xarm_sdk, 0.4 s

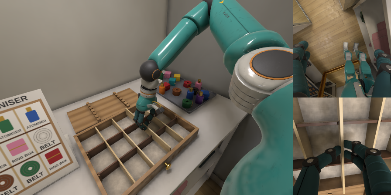R 230 -438 907, 12 8 -99, 84 52 14, 0, tips 0 -8 145, 12 8 146, -12 7 146. L 465 201 1059, 1 0 -100, 0 -100 0, 126, tips 0 75 145, 12 -74 147, -12 -74 147. Base. Camera 278 -55 1323, -12 -80 -58, -99 17 -2
right.set_servo_cartesian([229.5, -438.0, 906.7, 171.8, 0.0, 122.0])
right.set_gripper_position(0)
right.move_thumb(0.0, -8.5, 144.7)
right.move_index(11.5, 7.8, 146.1)
right.move_middle(-11.5, 7.2, 146.3)
left.set_servo_cartesian([465.4, 200.6, 1059.0, 179.9, -0.4, 0.1])
left.set_gripper_position(850)
left.move_thumb(0.0, 75.1, 145.4)
left.move_index(11.5, -74.1, 146.5)
left.move_middle(-11.5, -74.1, 146.5)
base.move(0.0, 0.0, 0.0)

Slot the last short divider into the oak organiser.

right.set_servo_cartesian([229.5, -438.1, 896.9, 171.8, 0.0, 122.0])
right.move_thumb(0.0, 14.5, 131.3)
right.move_index(11.5, -9.7, 137.3)
right.move_middle(-11.5, -11.1, 136.5)
left.set_servo_cartesian([465.7, 200.6, 1058.9, 179.9, -0.4, 0.1])
